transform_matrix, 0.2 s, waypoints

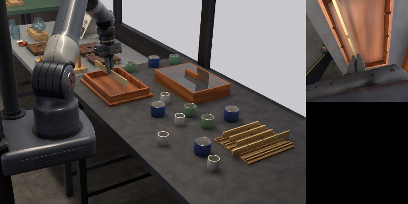R 389 398 106, 3 -15 -99, 99 17 0, 4. Base. Camera -187 -1210 790, 40 81 -44, 90 -43 3
matrix: -0.163 0.986 0.027 0.389 0.975 0.166 -0.147 0.398 -0.150 0.002 -0.989 0.106; gripper: 0.004
base: 0.000 0.000 0.000

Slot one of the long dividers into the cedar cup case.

matrix: -0.118 0.993 0.021 0.377 0.983 0.119 -0.142 0.421 -0.144 0.004 -0.990 0.088; gripper: 0.000
